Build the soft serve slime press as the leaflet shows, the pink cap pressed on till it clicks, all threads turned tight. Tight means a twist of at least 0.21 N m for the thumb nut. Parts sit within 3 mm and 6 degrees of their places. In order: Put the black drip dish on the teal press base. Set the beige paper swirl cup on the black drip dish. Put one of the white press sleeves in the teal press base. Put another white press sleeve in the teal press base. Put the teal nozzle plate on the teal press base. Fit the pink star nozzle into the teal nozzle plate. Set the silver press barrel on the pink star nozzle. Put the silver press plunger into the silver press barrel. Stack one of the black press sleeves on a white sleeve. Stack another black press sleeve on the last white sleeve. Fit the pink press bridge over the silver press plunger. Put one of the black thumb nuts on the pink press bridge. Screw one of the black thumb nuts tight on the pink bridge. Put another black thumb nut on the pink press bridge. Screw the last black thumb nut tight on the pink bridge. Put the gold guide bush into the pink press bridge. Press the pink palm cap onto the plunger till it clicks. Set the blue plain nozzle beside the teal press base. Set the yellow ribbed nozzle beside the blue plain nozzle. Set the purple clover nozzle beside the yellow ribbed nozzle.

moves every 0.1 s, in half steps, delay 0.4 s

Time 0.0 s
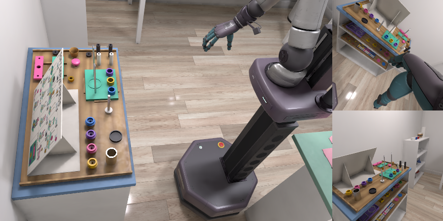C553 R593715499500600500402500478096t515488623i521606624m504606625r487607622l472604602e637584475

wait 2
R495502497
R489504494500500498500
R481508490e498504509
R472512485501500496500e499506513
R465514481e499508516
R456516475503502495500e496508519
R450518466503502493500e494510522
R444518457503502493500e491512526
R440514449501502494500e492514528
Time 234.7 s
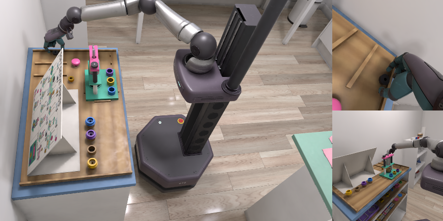C553 R401777522501600500402501480029t515517625i515577625m506544574r490540566l478540559e512705549

hold
R504498499t500505500i500495500
Rt500505500i500495500
Rt500505500i500495500
Rt500505500i500495500
Rt500505500i500495500
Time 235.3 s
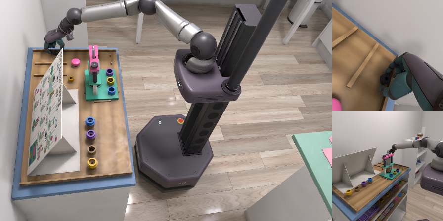C553 R401777522501600500402501480023t515520625i515573625m506544574r490540566l478540559e512706549

Rt500505500i500495500
Rt500501500i500499500
Rt501507498i501493498r500500499
Rt501513496i501487496m500500497r500500497l500500498
Rt501518495i502483495l501500497
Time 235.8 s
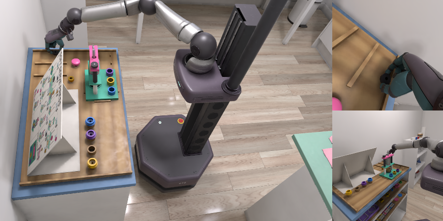C553 R401777522501600500402501480014t515527625i515567626m506544574r490540566l478540559e512706549

R501494498m500500497r500500497
R501480498i503483495m500500497r500500497l501501498
R503462497t502517495m500500497l501500498e503488505
R506432499500496502500m500500497r500500497l500500498e508476508
R509408496500492500500e513464509
R521390487500486500500m500500497r500500497l500500498e518456514
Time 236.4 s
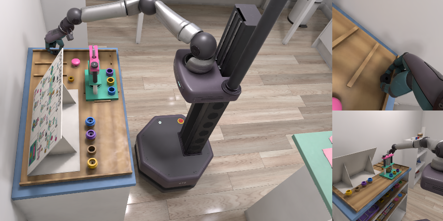C553 R401777522501600500402501480011t515528624i515566625m506544571r490540563l479540557e512705549

R534384479500480500500
R551384471500478500500m500500497r500501497l500501498
R561390465500478500500
R574398458500478500500m500501498l500501498e545450526
R581406454500478498500r499501499
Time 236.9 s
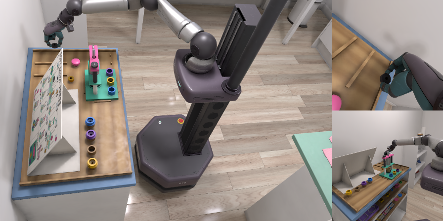C553 R402762522500600500403500476011t515528624i516566625m506544567r491540560l479540554e514699551

R586414448500476498500
R590422446500476498500
R596430444500478500500m500500499r500502499l500501500e552466520
R601436441500478498500e552472520
R605442440498478499500e552476518
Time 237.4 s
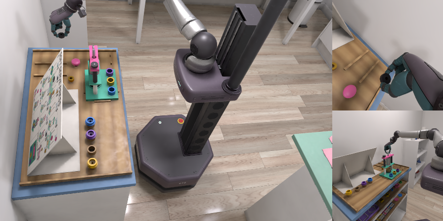C553 R416739514500600501408500460012t515528624i516566625m506545563r490541557l478541551e524687557

R604452438498478499500e549478517
R601470441500478498500e547484516
R594488445500480498500e538494513
R565512462500486498500
R534528479
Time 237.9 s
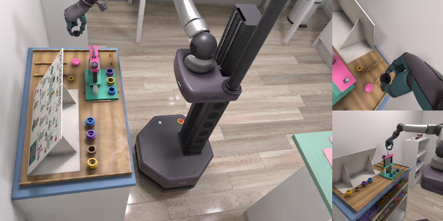C553 R437723502500600501417500445012t515528624i516566625m506545562r490543556l478542551e536679561

R511526493
R504514499
hold
hold
hold
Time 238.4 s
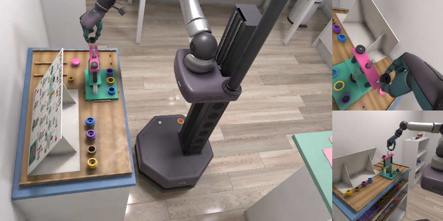C553 R454721492500600500424500435012t515528624i516566625m506545562r490543556l478542551e543677564

hold
R502504500
R502508500
R504510499
R504508499
R504506499
R502506500
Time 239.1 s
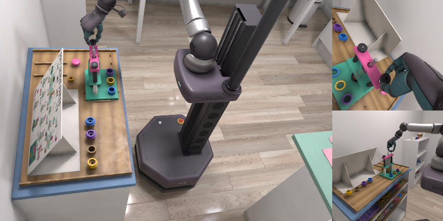C553 R454723492500600500424500435012t515528624i516566625m506545562r490543556l478542551e543678564

R502508500
R501508498
R501510498
R501510498
R502508500
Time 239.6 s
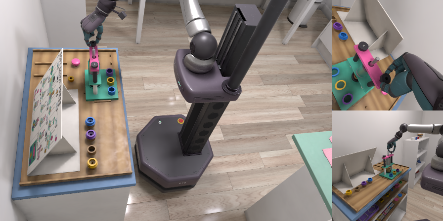C553 R454725492500600500424500435012t515528624i516566625m506545562r490543556l478542551e544679564

hold
hold
R502502500502534501500e512460491
R502502500502570501500t501516495i502485495
R501502498500596502500i502486496e518370448
